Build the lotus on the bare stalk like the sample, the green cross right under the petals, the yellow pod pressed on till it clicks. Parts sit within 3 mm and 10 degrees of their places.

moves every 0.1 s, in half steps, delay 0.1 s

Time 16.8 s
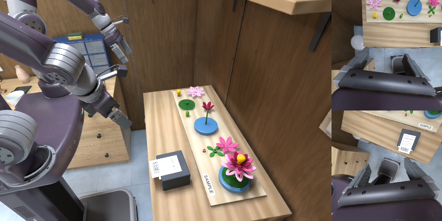C539 R460592357520591537564516425094e394498322 L450590466543590501498502400094e388498423

hold
L500498500 B505500500
B518500500
R504500500 L504500500 B532500500
B539500500
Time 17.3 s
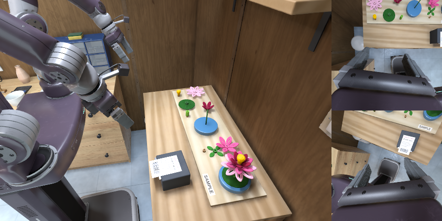C539 R465591358521590537564516425094e401498323 L455589467544590501498502400094e396498424

B536500500
B522500500
hold
hold
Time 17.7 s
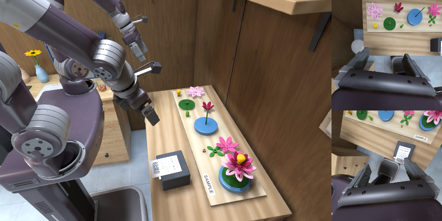C539 R478592361520591537564517425094e410498325 L468590470543590501498502400094e405498426

hold
hold
hold
hold
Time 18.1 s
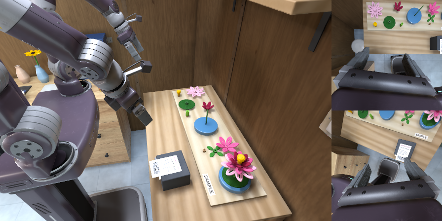C539 R476592360520591537564516425094e410498325 L466590469543590501498502400094e405498426

hold
hold
hold
hold
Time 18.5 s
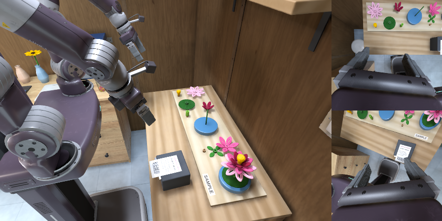C539 R476592360520591537564516425094e411498325 L466590469543590501498502400094e405498426

R512508503
R525518507
R545534511
R564548514499502497500
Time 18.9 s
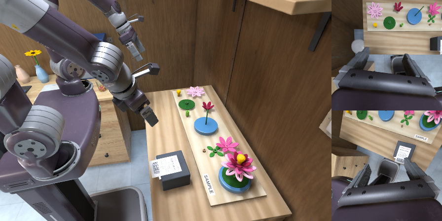C539 R482596362520591537564517425094e419498327 L466590469543590501498502400094e405498426

R575556517500504496500
R581560519499506493500
R584562518497508492500
R581560519497508492478
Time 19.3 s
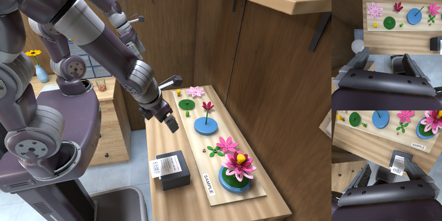C539 R499610366524591534561513422094e442503334 L466590469543590501498502400094e405498426

R581560519498510490500
R582560518498510490500
R582560518498510490500
R584560518498510490500
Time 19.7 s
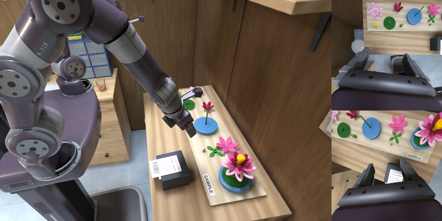C539 R516624371531590530557508418072e460514340 L466590469543590501498502400094e405498426

R584558518498510490500
R582558518496510489500
R582560518497508492500
R581560519499506493500
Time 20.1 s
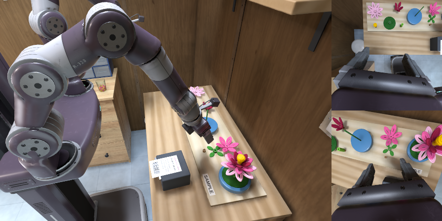C539 R534639375537590525552503414072e474529346 L467590469543590501498502400094e405498426

R579558519499506493500
R575556517499504493500
R561550515
R543540512499502497500
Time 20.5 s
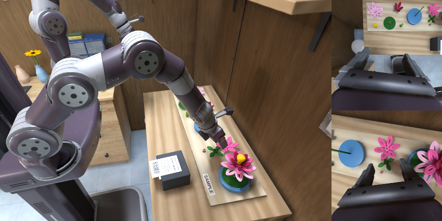C539 R549652379540589523549500413072e486544351 L467590469543590501498502400094e405498426

R525526507
R514516504
hold
hold
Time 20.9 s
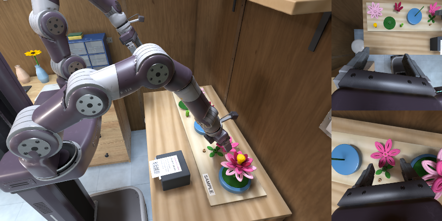C539 R553657380541589523549500413072e489549352 L466590469543590501498502400094e405498426

hold
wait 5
R497496497
hold
R496498498
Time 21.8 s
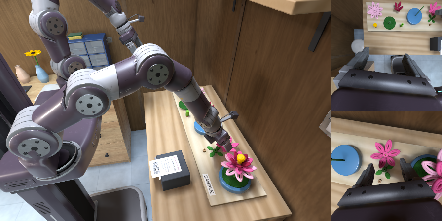C539 R553656380541588523549500413072e489549352 L467590469543590501498502400094e405498426

hold
R498500499
R497510501
R499524502
